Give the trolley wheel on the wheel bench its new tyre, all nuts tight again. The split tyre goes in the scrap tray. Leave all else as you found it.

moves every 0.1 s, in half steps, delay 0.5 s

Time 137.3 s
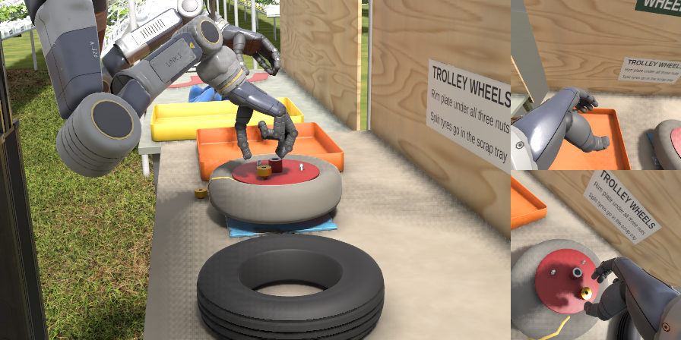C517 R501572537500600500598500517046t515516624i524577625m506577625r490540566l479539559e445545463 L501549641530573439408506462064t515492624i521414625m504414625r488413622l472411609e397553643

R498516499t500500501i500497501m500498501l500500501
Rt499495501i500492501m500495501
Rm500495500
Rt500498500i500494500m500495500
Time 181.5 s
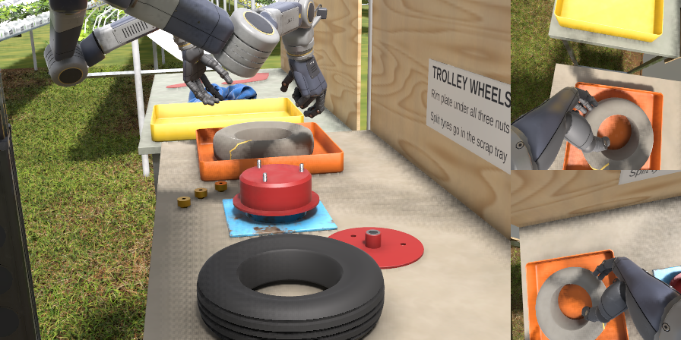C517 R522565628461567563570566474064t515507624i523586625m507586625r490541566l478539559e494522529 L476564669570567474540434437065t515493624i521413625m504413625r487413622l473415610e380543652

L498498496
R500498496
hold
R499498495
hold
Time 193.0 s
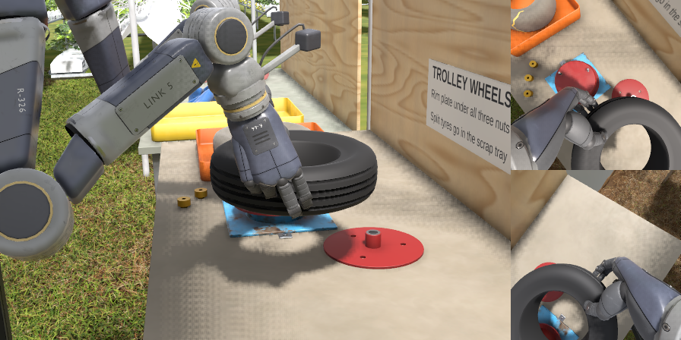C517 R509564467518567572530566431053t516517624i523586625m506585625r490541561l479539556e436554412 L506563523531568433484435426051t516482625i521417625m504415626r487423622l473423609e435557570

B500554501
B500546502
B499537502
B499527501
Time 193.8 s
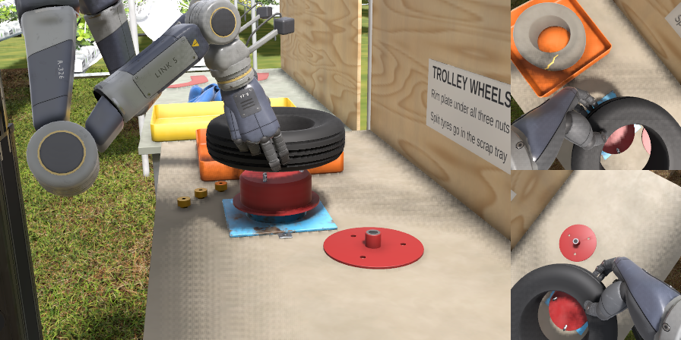C517 R504563517517568572531565431053t516517624i523586625m506585625r490541561l479539556e432554462 L501563572532567433485434426051t516482625i521417625m504415626r487423622l473423609e429557620

hold
hold
hold
hold
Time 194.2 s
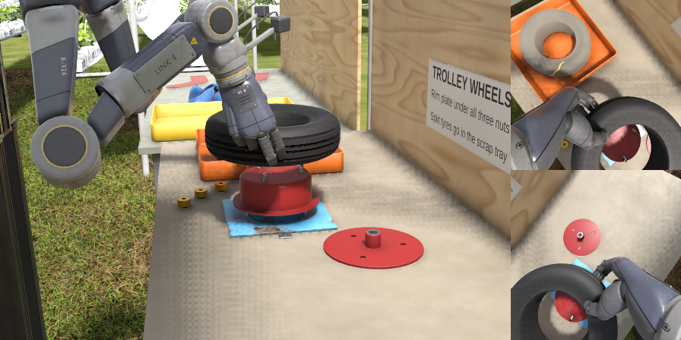C517 R503563524517568572531566431053t516517624i523586625m506585625r490541561l479539556e431554470 L500563580532567434485434426051t516482625i521417625m504415626r487423622l473423609e428557628

hold
hold
R495508504 L498506485
R496518500 L498518480
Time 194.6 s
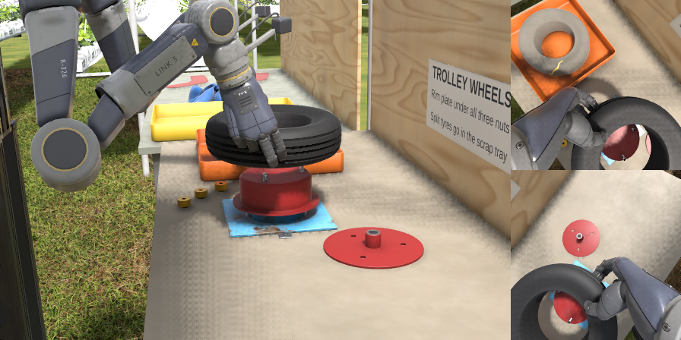C517 R503564523517567572531566431053t516517624i523586625m506585625r490541561l479539556e431554470 L500563579532568434485435426051t516482625i521417625m504415626r487423622l473423609e428557628

R497526498 L497526477
R497530498 L499532478
R496538502t500515497 L499538483
R496542507e468510518 L497542486i500508500
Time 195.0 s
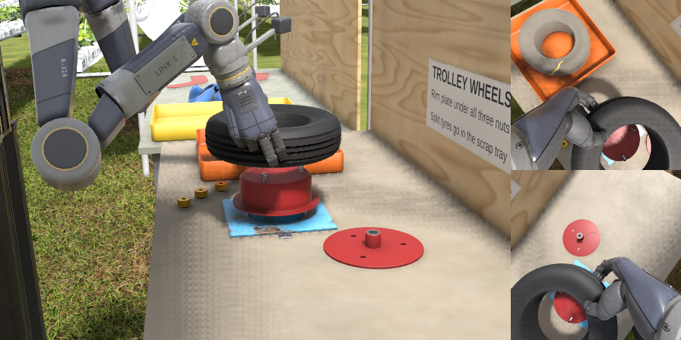C517 R503564523517567572531566431053t516517624i523586625m506585625r490541561l479539556e431554470 L500563579532568434485435426051t516482625i521417625m504415626r487423622l473423609e428557628

R497544510e472508516 L494544490
R496544511e473506514 L496542491
R496542511e477504512 L496542491
R494540510e480502507 L496542491
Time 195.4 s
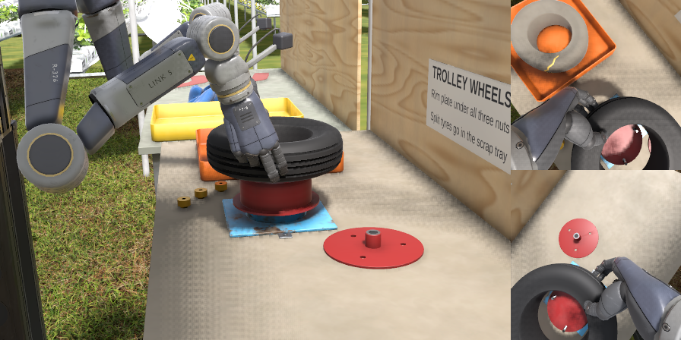C517 R504571521517567572531566431053t516517624i523586625m506585625r490541561l479539556e425556473 L501570576532568434485435426051t516482625i521417625m504415626r487423622l473423609e425558626

R494534510 L496534491t499496499
R496526511 L496526491
R496518511e496498491 L496520491
R497514510t500511498i500488499m500489498e500494484 L496516491t499497500i500506500m500506499
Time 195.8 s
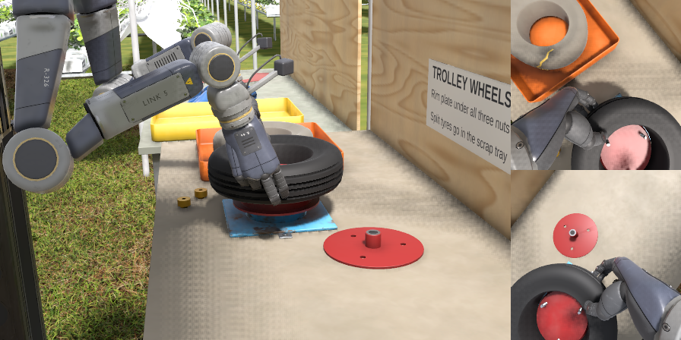C517 R504581520517567572531566431053t515518624i523586625m506585625r490541561l479539556e418557476 L500580576532568434485435426051t516482625i521417625m504415626r487423622l473423609e417560621

R497504505t500504500i500496500m500496500 L496504495t500499500i500502500m500502500r500501500
R497498498503498499500t500501500i500502500m500502500 L495496501t500501500i500499500m500499500r500499500l500499500
R499496495t500499500i500503500m500503500 L496494507t500502500i500498500m500497500r500497500l500497500
R500494488t500498500i500504500m500504500 L497492512t500503500i500496500m500496500r500496500l500496500
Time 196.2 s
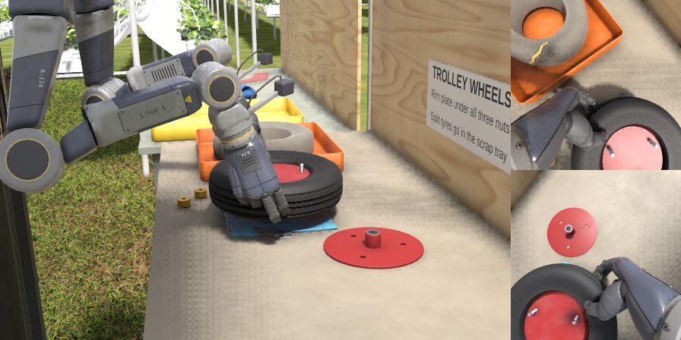C517 R504588520517567572531566431053t516518624i523586625m506585625r490541561l479539556e415557477 L500587576532568434485435426051t516482624i521417625m504415626r487423622l473423609e411561617

R499494486t500497500i500505500m500505500 L496494514t500504500i500495500m500495500r500495500l500495500
R499494486t499492500i500502500m500502500r500500502l500500502 L496494514t499509500m500497500r500491500l501492500
Rt499492500i500498500m500499500r500499503 Li501500500m500501500
Rm500498500 Li500501500
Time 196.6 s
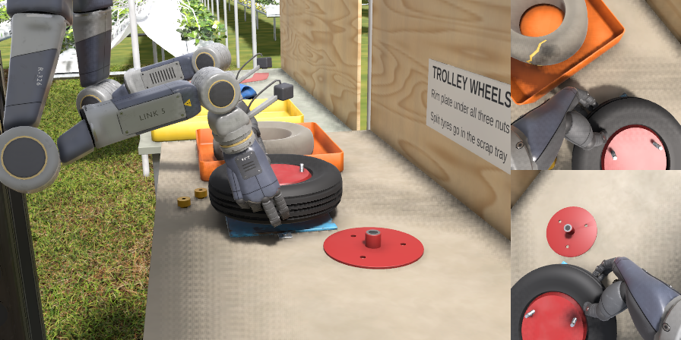C517 R504589520517567573532566432056t516515624i524586625m506585625r490541561l479539556e415556474 L500589576532567433484434426053t516483624i521416625m504415626r487423622l473422609e409562616

Rt500498500r500499503l500500502 Ll500500501
Rt500501500 Lt500501500l500500501
R497496501 L497496501l499498500
R497480498l500500501 L496480502
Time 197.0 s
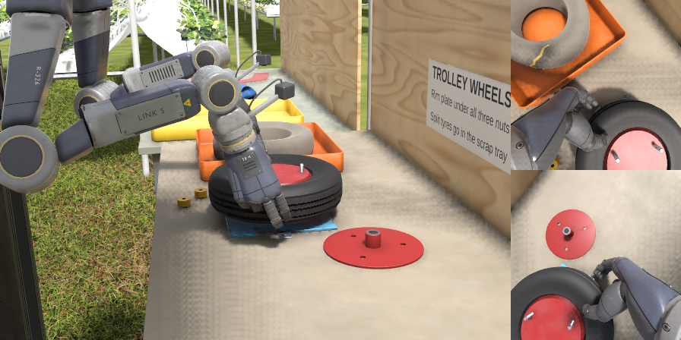C517 R504588517517566573532566432065t515509624i524590625m506589625r490541562l479539557e415556473 L500587579532567433484434427064t516489624i521411625m504410626r487415622l473414609e408562614

R498458496 L497460505
R503436495498496499500 L498436511499502497500e537494540
R509426493495490497500t500501500i500498500e548488470 L499422518500506496500e542492546
R524440491489478491500t500508500i500495500m500496500l500500499e558474453 L498428543506514490500
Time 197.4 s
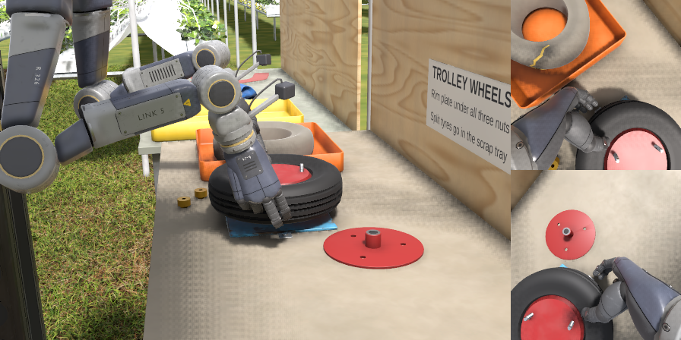C517 R504588517517566573532566432067t515506624i524587625m506588625r490540565l479539559e415556473 L500587579532567433484434427066t515493624i521412625m504412626r487412622l473412610e408562614

R540462491485464486500t500503500i500497500m500497500l501500500e562464446 L497440563512524479500i500501500
R552480491480452483500t501515499i500492500m500492499r500500499l501500499 L497454580516530472500
R556490492477448480500t499500500i500499500m500498500r500500501l500500501 L496462589517532471500
R557494490476448479500t500499500 L496466593518534469500
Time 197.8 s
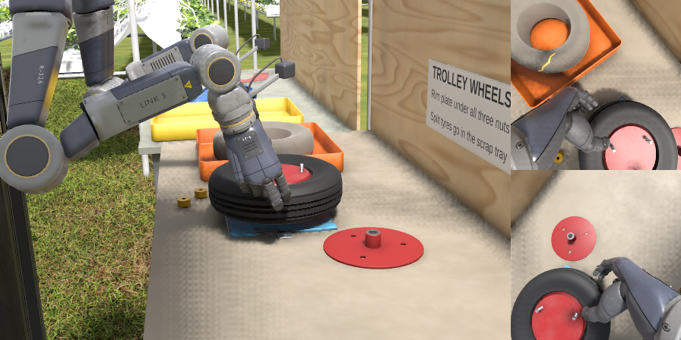C517 R505578516515567572534565432066t515506624i524587625m506587625r490540566l478539560e418556472 L500577581532566432482434427066t515494624i521412625m504412626r487412622l472410609e412561619

R556496492476446479500t499496500i500501500m500500501 L496468593519536467500t500499500r500501500l500501500
R558496493475446480500t500499500m500499500e552454471 L497468591521536468500m500501500
R558496493475448480500t500502500i500497500m500497500e552452475 L498466594521534468500
R556496492476446479500t501510499i500495500m500495499r500500499l501500499e545458483 L498466594520534470500
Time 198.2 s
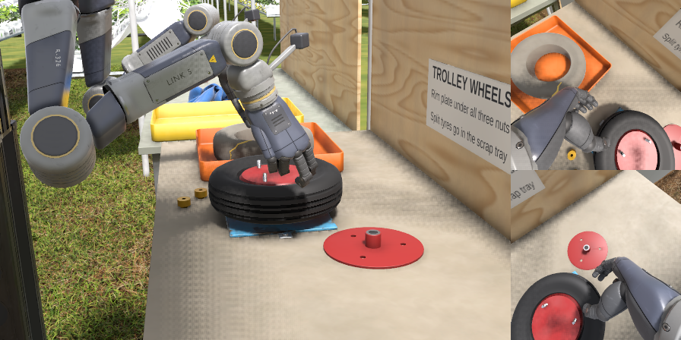C517 R514571514502576565559552438051t516515624i524581625m506582625r490540565l479539559e431548461 L500565595530568433459446427066t515494624i521413625m504412626r487412622l472410609e410561620

R553498492477446480500t500503500i500497500m500497500e541462490 L496468593518534469500t500499500
R551504493477448480500t501514499i500493500m500493499r500500498e538466495 L496470589518534469500t500499500
R545512494476448479500t500499500i500500501m500500501r499500500 L496470581517532471500t499500500
R537528496475446480500t500497500 L495476562512524479500t500501500
